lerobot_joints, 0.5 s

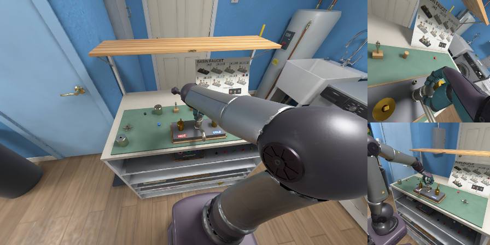R joints 32 3 45 108 -41 54 77, 489 2 126, 0 1 -100, 71 -70 -1, 25, tips 13 28 124, 24 67 125, 6 69 125, -10 43 56, -22 41 51. Torso joints 553. Base. Head -7 46. Camera 22 144 580, 69 -9 -72, -13 -99 0
{"j1.pos": 31.7, "j2.pos": 3.2, "j3.pos": 44.6, "j4.pos": 108.3, "j5.pos": -40.8, "j6.pos": 54.3, "j7.pos": 77.3, "grip.pos": 26, "thumb_x.pos": 13.4, "thumb_y.pos": 27.7, "thumb_z.pos": 123.7, "index_x.pos": 23.8, "index_y.pos": 66.6, "index_z.pos": 124.8, "middle_x.pos": 6.2, "middle_y.pos": 69.1, "middle_z.pos": 125.2, "ring_x.pos": -10.2, "ring_y.pos": 42.8, "ring_z.pos": 56.0, "little_x.pos": -21.8, "little_y.pos": 41.4, "little_z.pos": 50.8, "t1.pos": 552.6, "forward.pos": 0.0, "left.pos": 0.0, "turn_left.pos": 0.0, "pan.pos": -7.5, "tilt.pos": 45.8}

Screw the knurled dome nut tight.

{"j1.pos": 22.4, "j2.pos": 16.5, "j3.pos": 45.8, "j4.pos": 96.9, "j5.pos": -48.1, "j6.pos": 84.4, "j7.pos": 113.4, "grip.pos": 10, "thumb_x.pos": 20.2, "thumb_y.pos": 53.6, "thumb_z.pos": 114.7, "index_x.pos": 21.6, "index_y.pos": 54.2, "index_z.pos": 121.0, "middle_x.pos": 5.3, "middle_y.pos": 52.0, "middle_z.pos": 118.3, "ring_x.pos": -10.5, "ring_y.pos": 42.7, "ring_z.pos": 56.1, "little_x.pos": -21.2, "little_y.pos": 40.6, "little_z.pos": 51.5, "t1.pos": 552.7, "forward.pos": 0.0, "left.pos": -0.1, "turn_left.pos": 0.0, "pan.pos": -7.4, "tilt.pos": 45.8}
